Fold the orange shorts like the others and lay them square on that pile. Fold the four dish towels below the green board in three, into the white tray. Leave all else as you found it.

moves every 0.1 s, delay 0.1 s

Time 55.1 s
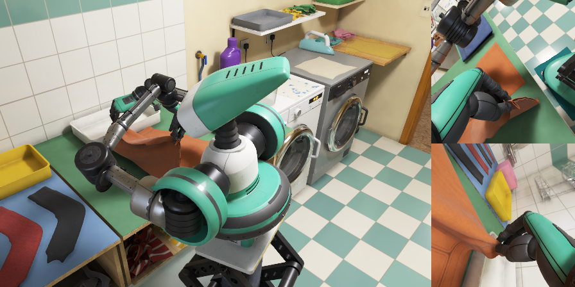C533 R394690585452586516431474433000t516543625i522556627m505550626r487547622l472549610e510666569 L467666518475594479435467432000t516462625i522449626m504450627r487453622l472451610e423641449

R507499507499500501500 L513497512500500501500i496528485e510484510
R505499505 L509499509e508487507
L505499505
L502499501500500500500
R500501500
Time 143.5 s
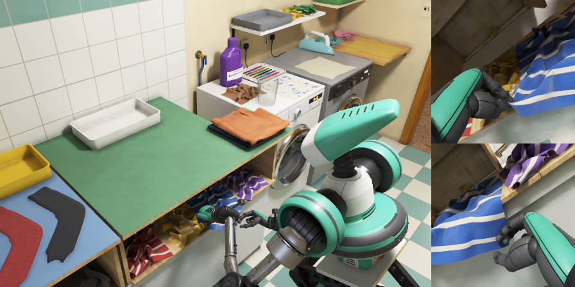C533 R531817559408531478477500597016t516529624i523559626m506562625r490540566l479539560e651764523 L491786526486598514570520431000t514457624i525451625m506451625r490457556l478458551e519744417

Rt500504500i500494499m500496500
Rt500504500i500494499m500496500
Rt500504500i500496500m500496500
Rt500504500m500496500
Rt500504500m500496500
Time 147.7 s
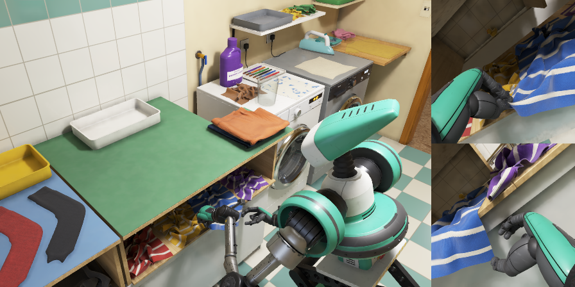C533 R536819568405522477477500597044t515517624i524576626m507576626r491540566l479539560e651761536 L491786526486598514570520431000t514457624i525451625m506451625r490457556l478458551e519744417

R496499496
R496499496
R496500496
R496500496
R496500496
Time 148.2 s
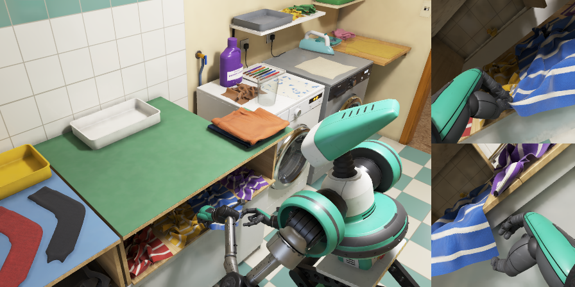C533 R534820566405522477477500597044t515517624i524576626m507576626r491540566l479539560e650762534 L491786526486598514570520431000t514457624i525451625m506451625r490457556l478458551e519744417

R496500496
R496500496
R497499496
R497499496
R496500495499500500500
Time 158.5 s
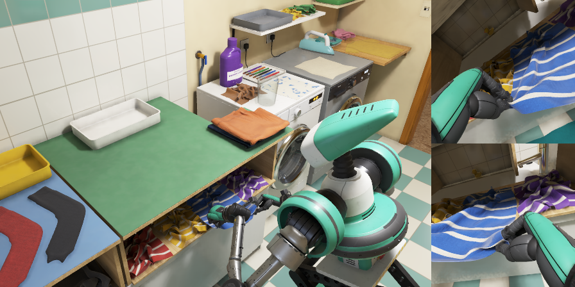C533 R547790555430563468455495589000t517544624i526552626m506543624r490543556l478542551e668762510 L505774515494599512570513430000t514457624i525451625m506451625r490457556l478458551e518739408

R509468501503496493500e505499513 L510478498499500497500
R509467502503496493500e503499515 L511477498499500497500
R509467503503495493500e501499518 L511475499498500497500
R509467503503495493500e498499520 L510473501
R508466503503495493500e495500522 L509473501499501497500
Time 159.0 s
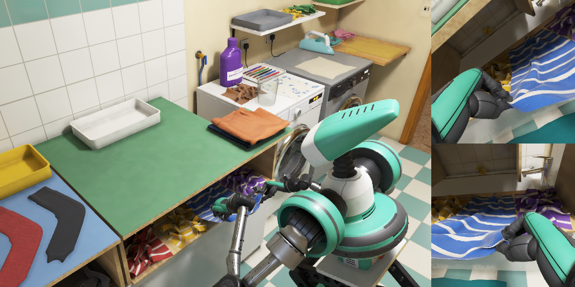C533 R553773556442574467447497585000t518545624i526552626m506542623r490543556l478542551e669761518 L511761515499600509571507430000t514457624i525451625m506451625r490457556l478458551e515738412

R507466503503496493500m498486489e491500525 L508473501498501497500
R506466503503496493500t504540474 L508473501498500497500
R505466503503495493500 L507473502498500497500
R503466504503495493500 L505472502499500497500
R503467504503496494500 L503473502
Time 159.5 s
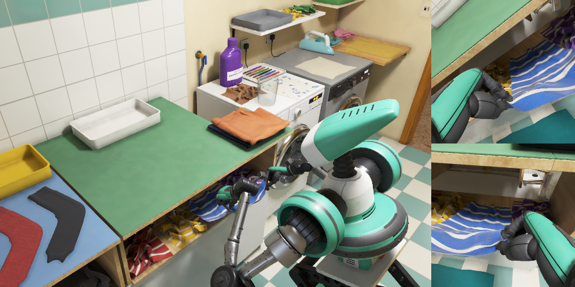C533 R557755557455583467440499580000t518547623i526552626m505540621r490543556l478542551e662761533 L515746515504600506571501429000t514457624i525451625m506451625r490457556l478458551e512738422

R502467503503497496500 L503474502
R502467502502498497500 L503474502e490491519
R502467503502498497500 L503473503500501499500e487485517
R502467503502498497500 L502473503e486480514
R502466503502498498500 L502473502e486477513
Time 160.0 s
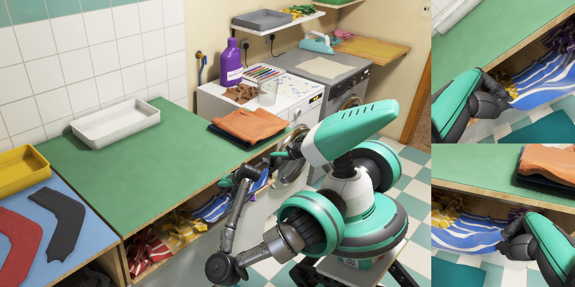C533 R559737559462587469436500577000t518547623i526552626m505540621r490543556l478542551e650757547 L517732517506600506570500429000t514457624i525451625m506451625r490457556l478458551e506731432

R502466503502498498500e482480531 L502473502e486476512
R501466503502498498500e490472540 L502472502e487475511
R501466503502498498500e494466540 L501471503e487472509
R501467503502498497500e494464537 L501472503e488469507
R501466503502497497500e494462534 L501471502e489467504
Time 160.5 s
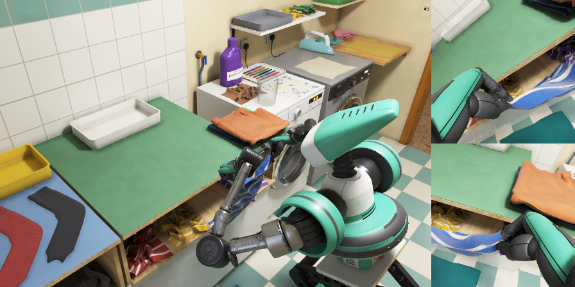C533 R560717561468591472433499575000t518547623i526552626m505540621r490543556l478542551e643742567 L518715518506600506570500429000t514457624i525451625m506451625r490457556l478458551e499717437

R500466503502497498500e496461530 L500471502e490467503
R500466503502498498500e497460527 L500470503e492467502
R499466503501498498500e497459523 L500470503e494467502
R499468503501498498500e496463518 L499472502501500499500e496471501
R499472502502498499500e496468513 L499475502e498476501
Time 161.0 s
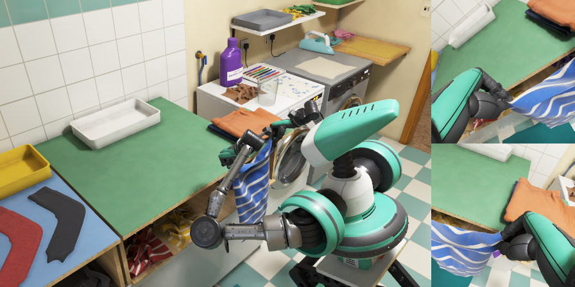C533 R560701563473593474430500572000t518547623i526552626m505540621r490543556l478542551e641720580 L517700520506600507571500429000t514457624i525451625m506451625r490457556l478458551e495699439

R498478501502499499500e499473509 L499480502e499481502
R499483501501499499500e502477507 L499485501e500486501
R500490501e502487504 L500492500e500492500
L500497500
hold
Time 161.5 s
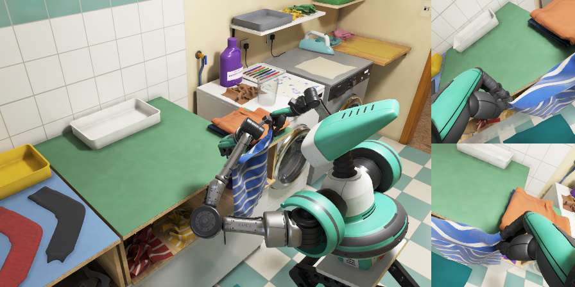C533 R560692563475594476429500571000t518547623i526552626m505540621r490543556l478542551e641710583 L517692520507599507571500429000t514457624i525451625m506451625r490457556l478458551e494692439

hold
hold
hold
B500503500
R500500500 B500513500
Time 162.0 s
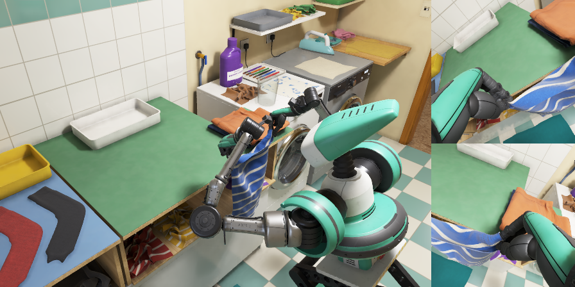C533 R559692563475594476429500571000t518547623i526552626m505540621r490543556l478542551e641710583 L517692520507599507571500429000t514457624i525451625m506451625r490457556l478458551e494692439

B500527501
B500540501
B500549501
B500555501
B500557501
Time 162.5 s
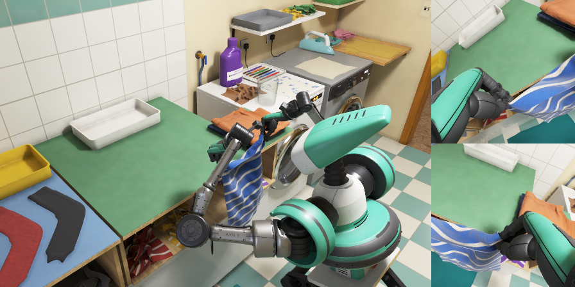C533 R545692549475594475429500570000t518547623i526552626m505540621r490543556l478542551e625710568 L503692506507599507571500429000t514457624i525451625m506451625r490457556l478458551e478692423

B500556501
B500551502
B500543502
B500532501
B500519500
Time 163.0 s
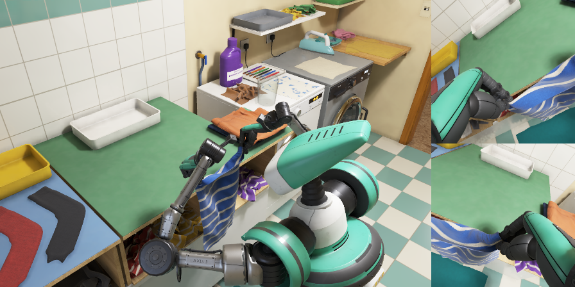C533 R525692529476594476429500570000t518547623i526552626m505540621r490543556l478542551e606710550 L482692486507599508571500430000t514457624i525451625m506451625r490457556l478458551e460692404

hold
hold
hold
hold
hold
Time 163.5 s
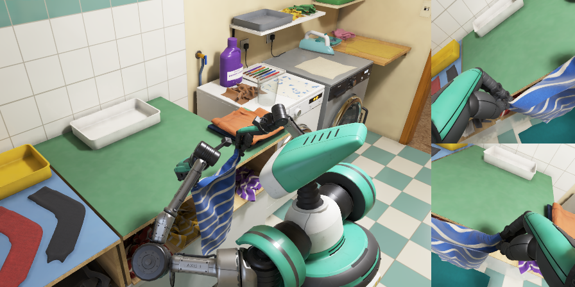C533 R524693528475594475429500570000t518547623i526552626m505540621r490543556l478542551e605710549 L482692485507600507571500430000t514457624i525451625m506451625r490457556l478458551e459692403

hold
hold
hold
hold
L499500499
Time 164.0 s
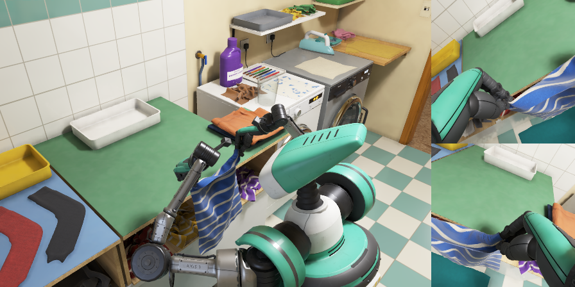C533 R523692528475594475429500570000t518547623i526552626m505540621r490543556l478542551e605710548 L481692484507599507571500430000t514457624i525451625m506451625r490457556l478458551e459692403

R501500501e506497501 L498500499e500497495
R501500503e510494502 L498500499e500494493
R502500504e510494502 L498500499e500494493
R502500503e509495502 L497500499e500495493
R501500503e508495502 L497500499e500495493
